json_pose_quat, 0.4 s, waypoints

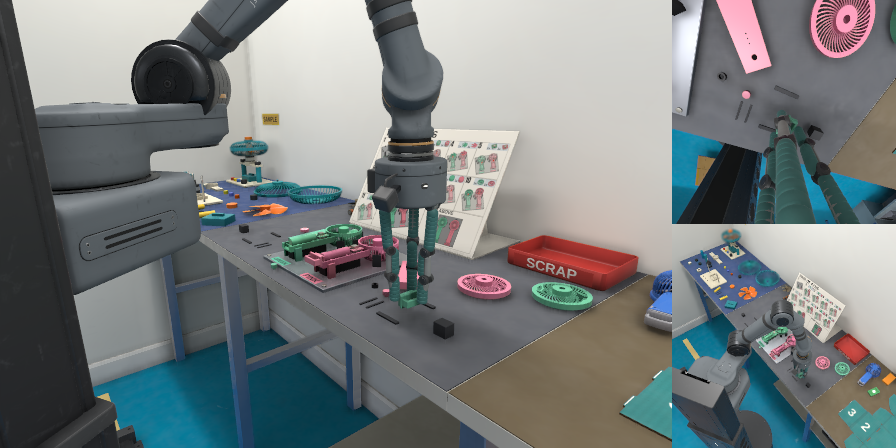R 333 -299 45, 0 -1 -100, 59 -81 0, 31. Base. Camera -266 -448 319, 88 39 -26, 40 -92 -3
{"arm": {"position": [0.333, -0.299, 0.045], "rotation": [0.002, 0.952, 0.308, -0.001], "gripper": 0.031}, "base": [0.000, 0.000, 0.000]}

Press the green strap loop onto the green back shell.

{"arm": {"position": [0.368, -0.229, 0.094], "rotation": [0.000, 0.991, 0.135, -0.001], "gripper": 0.018}}
